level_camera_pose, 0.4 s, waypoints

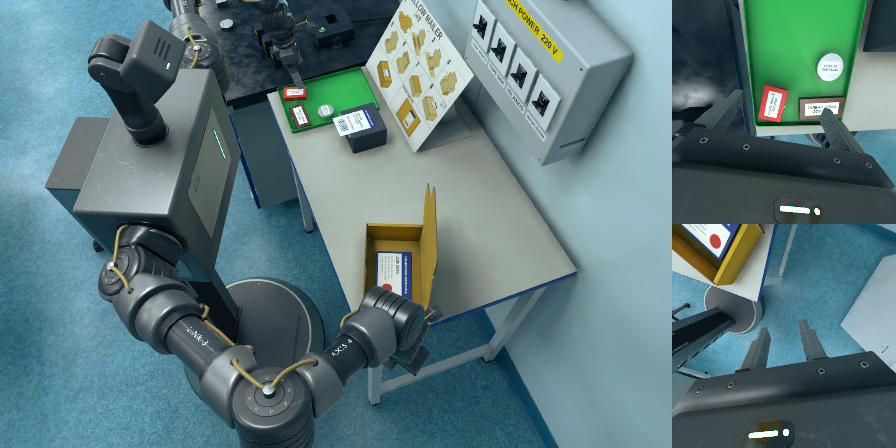R 68 1030 305, 2 99 13, 78 7 -62, 40. L -177 1126 1241, 21 98 1, 8 0 -100, 107. Base. Camera 2121, -5 86 51, 100 5 0
R517758326502599513578507438040 L456781560521598501508500400107 B500500500

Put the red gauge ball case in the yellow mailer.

L452793563521598501504500400107
